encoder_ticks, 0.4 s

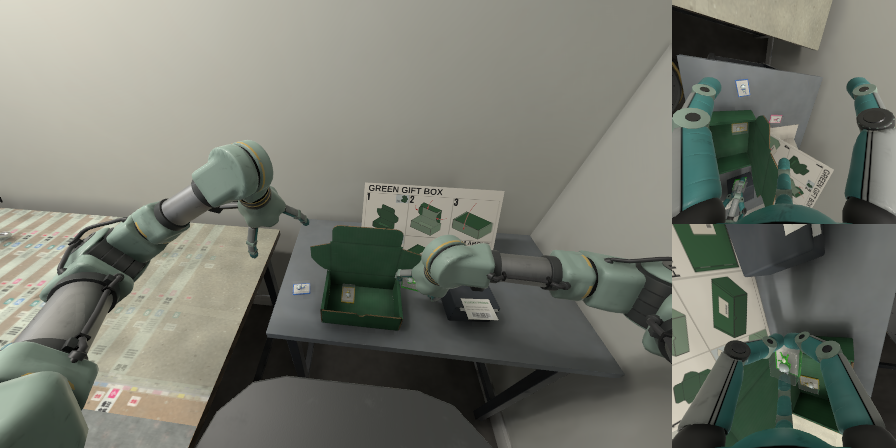R joints 76 40 -96 118 78 -101 -23, 515 -188 130, 43 -10 -90, -65 66 -38, 38, tips 0 -8 146, 7 4 146, -55 33 147. L joints 68 36 -52 118 115 -150 -16, 541 210 285, 46 9 -88, 65 65 40, 142, tips 0 82 147, 71 -41 147, -71 -41 147. Torso joints 419. Base. Head 6 41. Camera 110 8 681, 74 8 -66, 10 -99 0
2917,2505,956,3391,2938,899,1784,38,0,-8,146,7,4,146,-55,33,147,2819,2463,1452,3393,3358,344,1865,142,0,82,147,71,-41,147,-71,-41,147,419,0,0,2048,2113,2517

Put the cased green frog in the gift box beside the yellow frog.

2883,2375,947,3338,2877,920,1733,23,0,-6,145,4,4,145,-47,28,148,2819,2463,1452,3393,3358,344,1865,142,0,82,147,71,-41,147,-71,-41,147,419,0,0,2048,2114,2517
